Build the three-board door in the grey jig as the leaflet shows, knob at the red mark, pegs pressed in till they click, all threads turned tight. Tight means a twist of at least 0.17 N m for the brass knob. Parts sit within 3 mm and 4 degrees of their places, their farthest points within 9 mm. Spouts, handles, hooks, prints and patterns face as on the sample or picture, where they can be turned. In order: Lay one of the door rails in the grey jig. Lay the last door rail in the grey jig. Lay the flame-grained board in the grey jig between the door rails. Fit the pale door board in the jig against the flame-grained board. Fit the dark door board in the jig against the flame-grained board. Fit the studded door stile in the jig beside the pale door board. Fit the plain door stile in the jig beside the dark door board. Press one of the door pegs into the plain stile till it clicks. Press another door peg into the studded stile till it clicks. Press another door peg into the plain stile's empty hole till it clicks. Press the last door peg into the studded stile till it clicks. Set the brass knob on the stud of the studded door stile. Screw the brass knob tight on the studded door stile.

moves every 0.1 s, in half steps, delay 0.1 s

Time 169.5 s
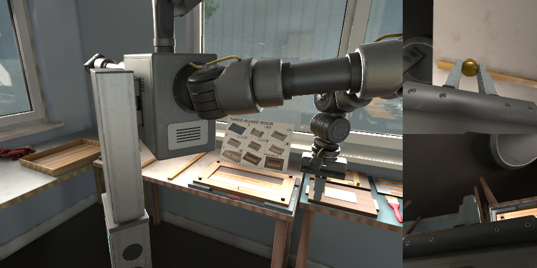C518 R584600404500600500410500543000e591503351 L409631570500600501544499590030e369513559

L612496475500496500500
L612500470500496500500
L613500468500496500500
L609500465500494500500
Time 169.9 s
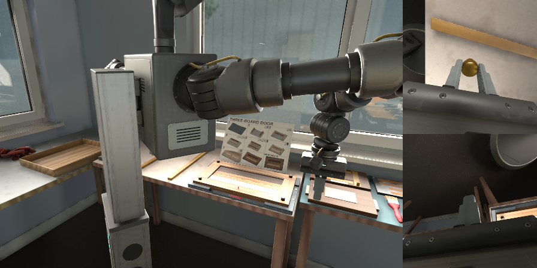C518 R584600405500600500410500543000e591503351 L433630564500600500541500591030e384519576

L610500463499494498500
L609500461
L607500457500494500500e664540554
L605500454500494500500e679532538
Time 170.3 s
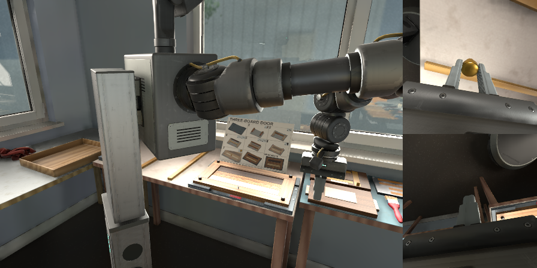C518 R584600405500600500410500543000e591503351 L456630556501600500538500592030e412528591

L606498451500494500500e680526521
L603500446500494500500
L599500443500494500500
L599500439500494500500
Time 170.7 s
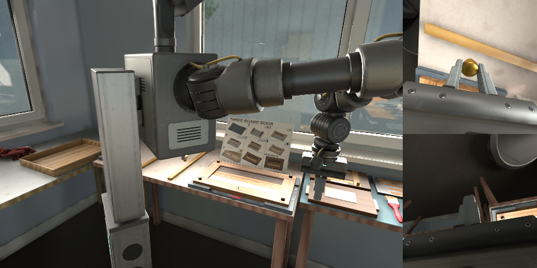C518 R584600405500600500410500543000e591503351 L478630544500600500534500594030e451535596

L597498435500494500500
L592498431500494500500
L590500428499494498500e630502437
L589500426499494498500
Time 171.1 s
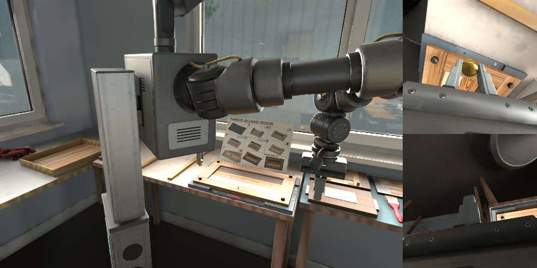C518 R584600405500600500410500543000e591503351 L499630530500600500530500595030e484538587

L586500425500494500500
L584498422500494500500e604486420
L582498418499494498500e596478415
L580500418499494498500e583482416
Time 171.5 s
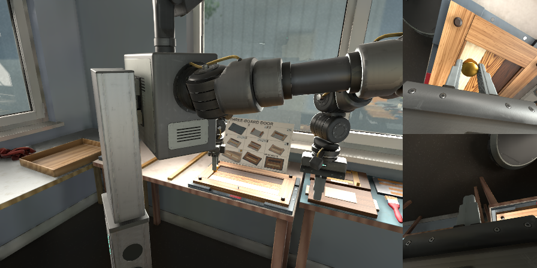C518 R584600405500600500410500543000e591503351 L517630514500600500526499597030e508537571

L580500418
L574502423500496500500
L565506428500496500500
L549512444499496498500
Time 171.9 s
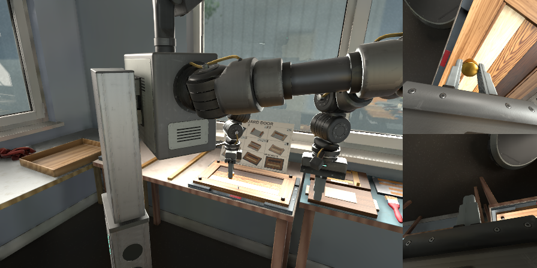C518 R584600404500600500410500543000e591503351 L533630496500600501522499598030e524535552

L532520463
L517520481
L506510494
hold
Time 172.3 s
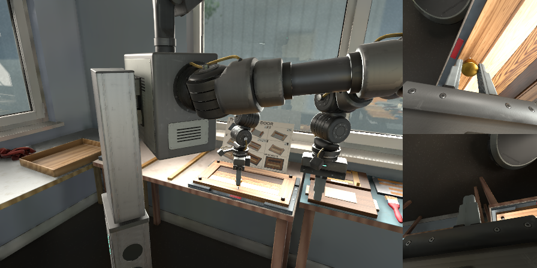C518 R584600404500600500410500543000e591503351 L540634489500600500521500598030e529538543

hold
L500500500
L500504500
L498510501
L498514501499500498500
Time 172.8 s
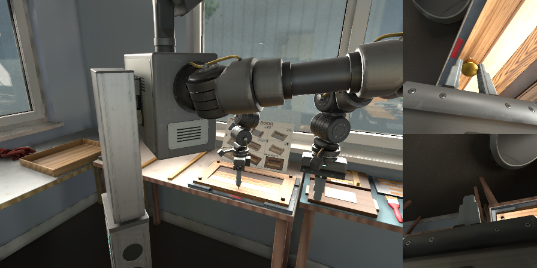C518 R584600404500600500410500543000e591503351 L540634489501600500521500598030e529539542

L498516501
L499514498
hold
hold
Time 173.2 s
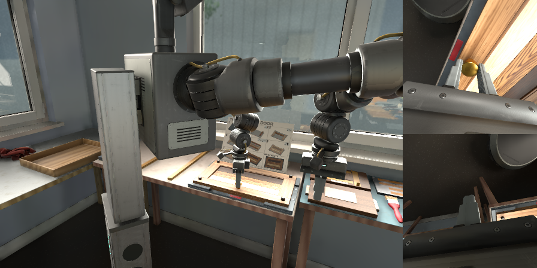C518 R584600405500600500410500543000e591503351 L540637489501600500521500598030e528541542

hold
L500502500500546500500e506488494
L500502500500592500500
L500502500502610499500
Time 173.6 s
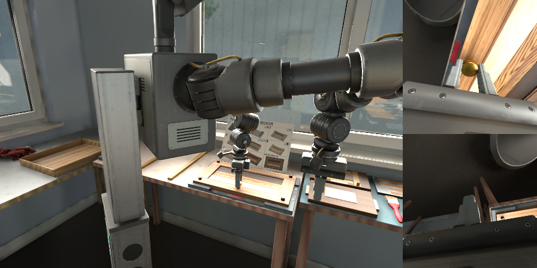C518 R584600405500600500410500543000e591503351 L540637489501600499542500591030e528540542

L499502498502612499500e511476487
L499502498502612499500
L499502498503614498500e513470483
L499502498503614498500
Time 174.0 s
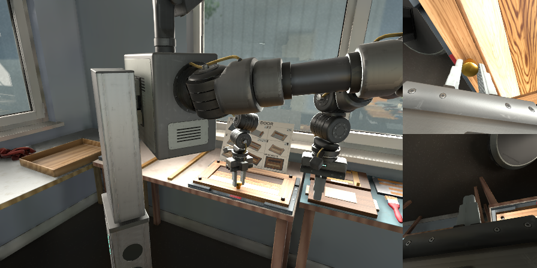C518 R584600405500600500410500543000e591503351 L540637489501600499595500531030e530535541

L499502498503612498500
L499502498502612496500e511476482
L499502498501612497500e506486490
L499500498501612497500e501500497
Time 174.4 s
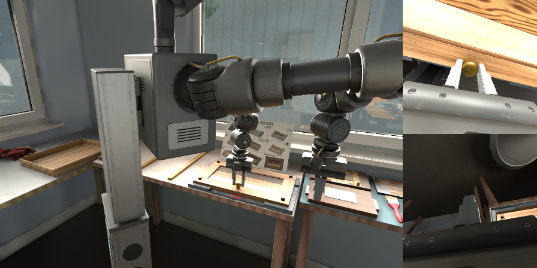C518 R584600404500600500410500543000e591503351 L540637489500600500587500451030e533530537

L499500498501612497500
L499500498501612497500e499500503
L499500498501614497500
L499500498502612499500e498508504
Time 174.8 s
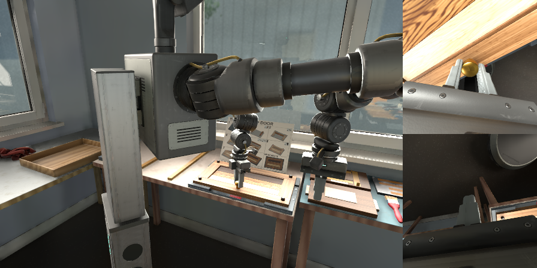C518 R584600404500600500410500543000e591503351 L540637489501600500523500403030e533529536

L497500499502612499500
L498500501502612499500e500500500
L498500501502612499500e501500497
L498500501502612499500
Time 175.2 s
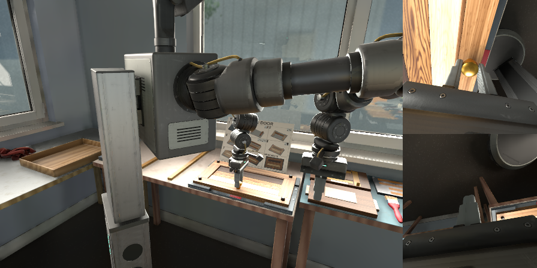C518 R584600404500600500410500543000e591503351 L540637489501600499443500418030e533529537

L498500501502612499500e501500497
L498500501503612498500
L498500501503612498500e500504500
L500500500502612496500
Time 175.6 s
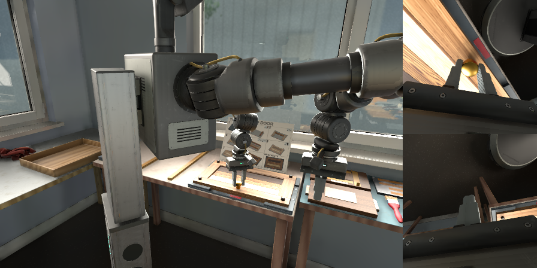C518 R584600405500600500410500543000e591503351 L540638489500600499401500487030e533528536

L500500500502610496500e500504500
L500500500502610496500e499504503
L500500500501604497500
L500500500501566497500
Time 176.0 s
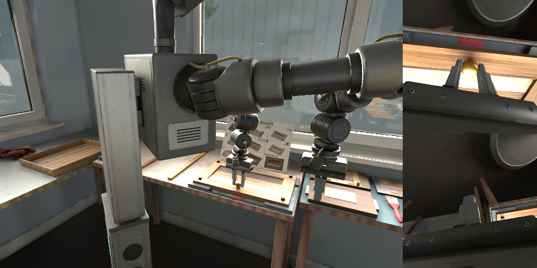C518 R584600404500600500410500543000e591503351 L540638489500600500423500563030e533529536

L500500500499526498500
L500500500499504498500
hold
L500500500499500498510
L500500500499500498508
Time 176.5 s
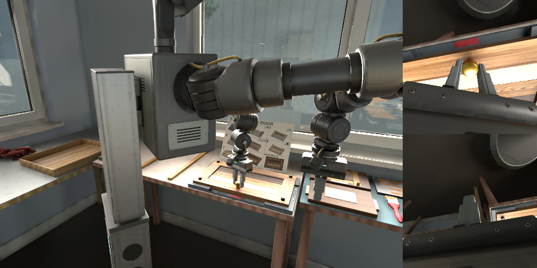C518 R584600404500600500410500543000e591503351 L540638489500600500437500578030e533528535

hold
hold
L500500500499492498500
L500500500499454498500
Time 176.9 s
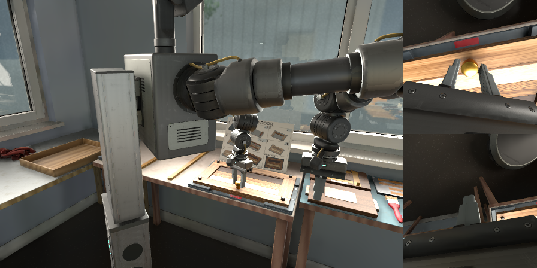C518 R584600404500600500410500543000e591503351 L540638489501600500437501578038e533528535

L498500501498412501500
L498500501498392501500
L500500500498390501500
L500500500500388500500
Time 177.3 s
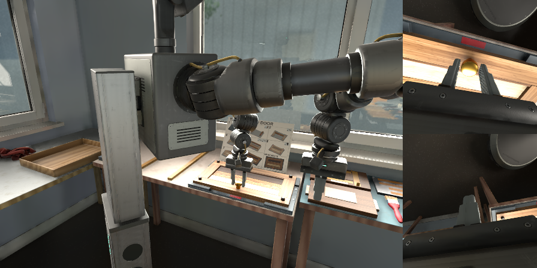C518 R584600404500600500410500543000e591503351 L539638489501600500406501534038e532532538

L500500500500388500500
L500500500500388500500e493518508
L500500500497388499500
L500500500497388499500
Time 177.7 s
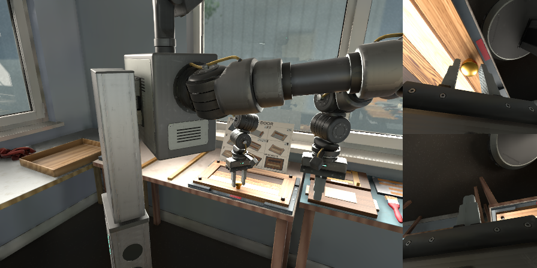C518 R584600404500600500410500543000e591503351 L540638489501600500411501454038e530537540

L498500501498388501500
L498500501500390500500
L500500500500388500500
L500500500498388501500e498504501
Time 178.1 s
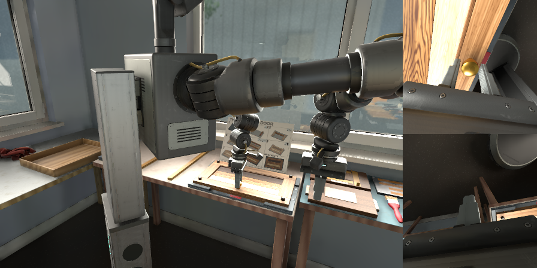C518 R584600405500600500410500543000e591503351 L540638489501600500474500403038e528542543

L500500500498390501500e503492498
L500500500498388501500
L500500500500388500500e502498496
L500500500500388500500e502496496
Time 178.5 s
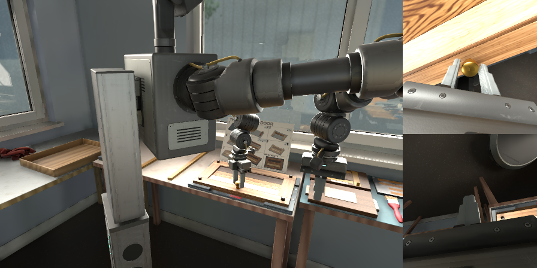C518 R584600404500600500410500543000e591503351 L540638489501600499554499416038e527544543

L499500498498388501500e499504498
L497500499498388501500e500500500
L500500500498390501500e500500500
L500498500498390501500e502496499
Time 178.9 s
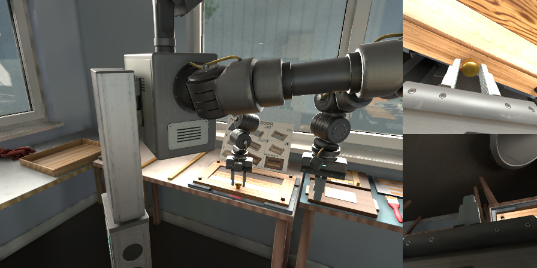C518 R584600404500600500410500543000e591503351 L539638489501600500599499483038e527543543

L498500501500388500500e502496499
L500500500500388500500
L500500500498388501500e500498500
L500500500497388499500e501494502
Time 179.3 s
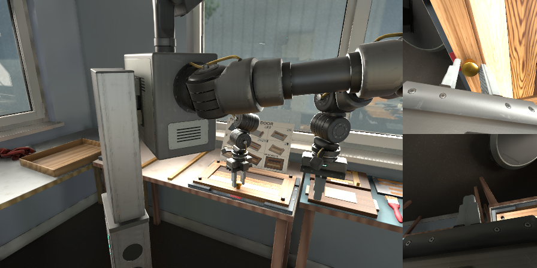C518 R584600404500600500410500543000e591503351 L540638489501600500579499561038e527544543

L501498502499396498500
L498500501500434500500
hold
hold
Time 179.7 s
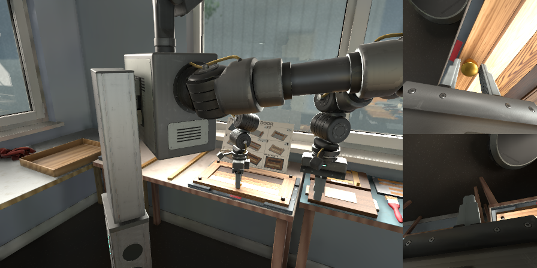C518 R584600404500600500410500543000e591503351 L540638489502600500522500598038e527544543

L500500500500500500500
hold
L500500500500500500492
hold
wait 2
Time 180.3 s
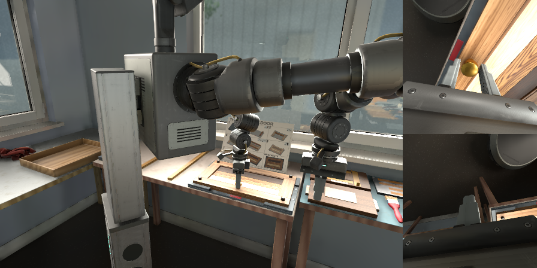C518 R584600404500600500410500543000e591503351 L540638489501600500520500598035e527544543

L500500500500500500492
hold
L500500500500508500492
L500500500500546500500
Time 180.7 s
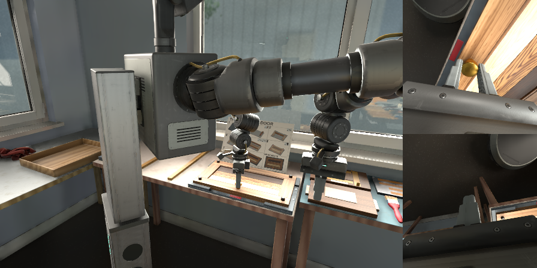C518 R584600404500600500410500543000e591503351 L540638489501600500520500598030e527544543

L500500500500588500500e509478495
L500500500502608499500
L500500500502610499500
L500500500502612499500
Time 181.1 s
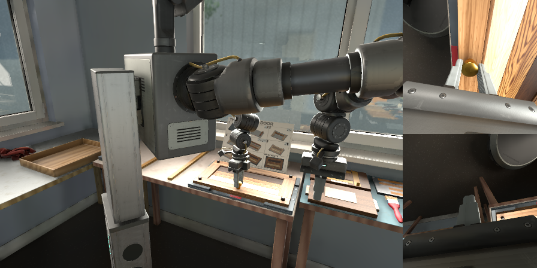C518 R584600405500600500410500543000e591503351 L540638489501600499560500580029e528541542

L500500500502612499500e513472486
L500500500503610498500
L500500500503612498500
L499500498502612496500
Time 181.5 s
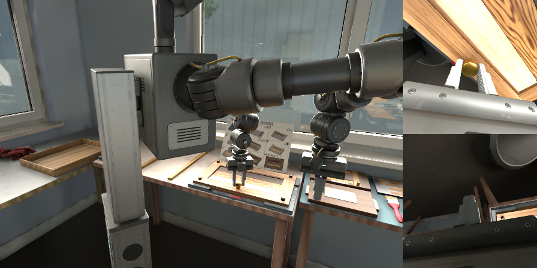C518 R584600405500600500410500543000e591503351 L540638489500600499600500501029e530536540

L499498498501612497500e510474485
L499498498501612497500
L499498498501612497500
L499498498499612498500e502490499
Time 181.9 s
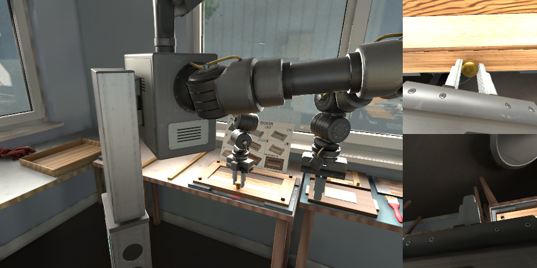C518 R584600405500600500410500543000e591503351 L540638489501600500568500427029e532531537

L499498498499610498500
L497498499500610500500e499498505
L498498501500612500500e497504506
L498498501500612500500
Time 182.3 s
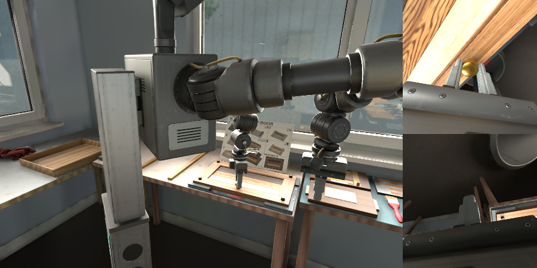C518 R584600404500600500410500543000e591503351 L540638489501600500492500400029e533529536

L498498501502612499500e499500503
L498498501502612499500
L498498501502610499500e498506504
L498498501502610499500
